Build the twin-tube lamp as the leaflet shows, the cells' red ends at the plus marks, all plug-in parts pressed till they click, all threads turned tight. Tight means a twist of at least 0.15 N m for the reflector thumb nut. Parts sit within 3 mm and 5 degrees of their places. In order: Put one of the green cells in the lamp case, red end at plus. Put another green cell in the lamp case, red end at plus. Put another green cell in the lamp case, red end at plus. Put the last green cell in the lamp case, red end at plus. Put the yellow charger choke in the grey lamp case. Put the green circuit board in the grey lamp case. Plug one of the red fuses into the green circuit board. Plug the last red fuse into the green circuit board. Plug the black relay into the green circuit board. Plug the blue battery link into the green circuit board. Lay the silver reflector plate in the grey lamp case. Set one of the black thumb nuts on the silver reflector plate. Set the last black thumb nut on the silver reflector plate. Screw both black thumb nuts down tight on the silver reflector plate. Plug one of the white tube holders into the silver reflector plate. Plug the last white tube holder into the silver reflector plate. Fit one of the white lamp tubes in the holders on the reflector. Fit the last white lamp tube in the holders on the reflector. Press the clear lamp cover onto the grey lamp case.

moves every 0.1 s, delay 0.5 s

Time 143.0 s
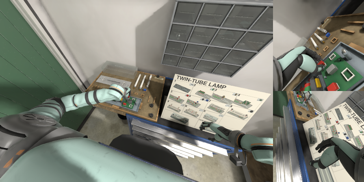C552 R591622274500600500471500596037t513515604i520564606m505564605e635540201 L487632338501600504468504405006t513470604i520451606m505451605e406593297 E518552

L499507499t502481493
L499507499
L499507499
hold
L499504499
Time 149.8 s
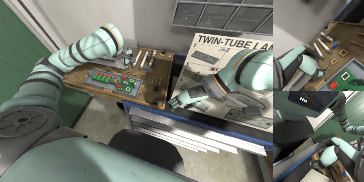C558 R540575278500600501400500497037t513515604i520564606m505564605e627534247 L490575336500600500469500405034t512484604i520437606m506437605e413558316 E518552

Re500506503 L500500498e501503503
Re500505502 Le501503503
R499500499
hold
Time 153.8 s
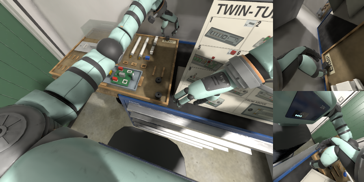C561 R537562272500600500400500497037t513515604i520564606m505564605e625526244 L543570377512599512401512501036t513485604i520437606m506436605e475550317 E518552

L499500498t500493499i500505499m500505499
Lt500502500i500499500m500500501
hold
Lt500500501i500502501m500501501
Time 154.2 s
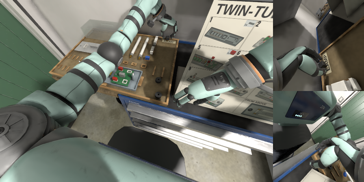C561 R537562272500600500400500497037t513515604i520564606m505564605e625526244 L543574376512599512401512502028t513481604i520441606m506440605e475554317 E518552

Lt500497501i500504500m500505500
Li500505500m500506500
Lt500495500i500506500m500506500
Lt500499500
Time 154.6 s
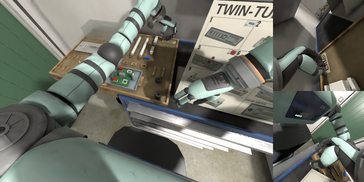C561 R537562272500600501400500497037t513515604i520564606m505564605e625526244 L543575376512599512401512502022t513477604i520444605m505443605e475554317 E518552

Lt500495499i500502499m500502499
Lt501488496i499503498m500504497
Lt501482494i499506497m499507496
Lt501482494i499507497
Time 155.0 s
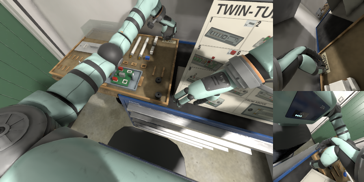C561 R537562272500600500400500497037t513515604i520564606m505564605e625526244 L543575376512599512401512502017t513477605i520447606m505446606e475554317 E518552

Li499508498m499508497
hold
hold
L498492498i499508497
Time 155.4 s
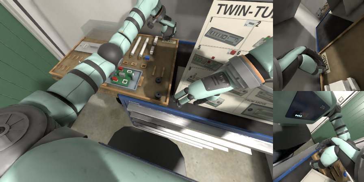C561 R537562272500600500400500497037t513515604i520564606m505564605e625526244 L543575376512599512401512502015t513475605i520448605m506448605e475554317 E518552

L496485497
L483479491498496503500
L468476483495492507500
L460476480493491510500
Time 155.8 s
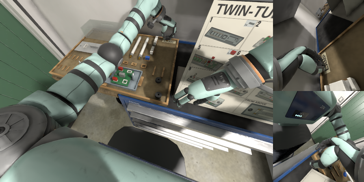C561 R537562272500600500400500497037t513515604i520564606m505564605e625526244 L543575376512599512401512502014t513474604i520448606m505448605e475554317 E518552

L458477480492490512500
L458477479493490511500
L498499500500500500500
hold
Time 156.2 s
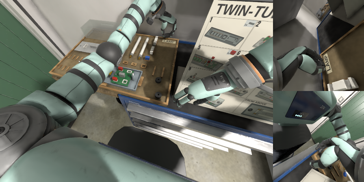C561 R537562272500600500400500497037t513515604i520564606m505564605e625526244 L538568374509599510400509497014t513474604i520448605m505448605e469556318 E518552

hold
L498498498
hold
hold
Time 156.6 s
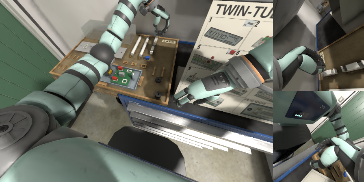C561 R537562272500600501400500497037t513515604i520564606m505564605e625526244 L529563369500600505400501490014t513474604i520448605m505448605e466556320 E518552

Le491492504
Le482485507
L498499500
hold
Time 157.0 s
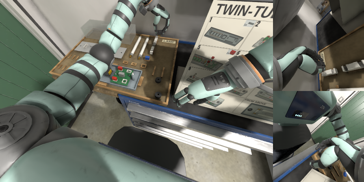C561 R537562272500600501400500497037t513515604i520564606m505564605e625526244 L529563369501600506401501490014t513474604i520448605m505448605e465556319 E518552

hold
hold
hold
hold
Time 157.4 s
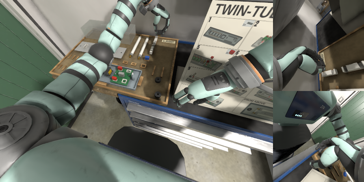C561 R537562272500600501400500497037t513515604i520564606m505564605e625526244 L529562369500600506400501490014t513474604i520448605m505448605e465556320 E518552

L499499499
R499500500e500500500 L499500499e501497498
Re499498499 Le501494496
Re499496498 Le501492494
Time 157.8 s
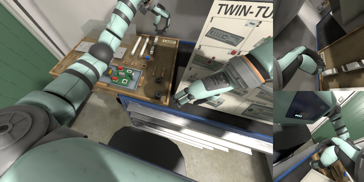C561 R537562272500600501400500497037t513515604i520564606m505564605e625526244 L529562369501600506400501490014t513474604i520448605m505448605e465556320 E518552

Re499496498 Le501491494
Re499495498 Le501489493
Re499494497 Le501487492
Re498493497 L499500499e501485491
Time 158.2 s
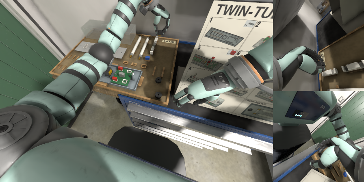C561 R538563272500600500400500497037t513515604i520564606m505564605e625526244 L530564369501600506401501490014t513474604i520448605m505448605e465556319 E518552

R499500499e498493497 Le501485491
Re498493497 Le502484492
Re498493497 Le502484492
Re498493497 Le502483492
